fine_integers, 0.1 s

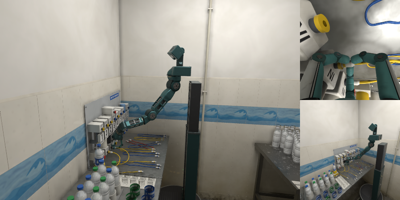R 581 207 80, 17 11 -98, -70 71 -4, 10, tips 0 -10 136, 10 6 135, -17 10 137. Base. Camera 100 1746 849, 11 -97 -20, -99 -11 1
58125,20660,8032,-11225,27223,575,1028,0,-989,13623,956,552,13549,-1679,969,13716,0,0,0

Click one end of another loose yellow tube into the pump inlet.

57783,20767,8023,-11161,27207,679,46,0,433,12228,-1138,-645,11541,1128,-635,11439,19,0,-6
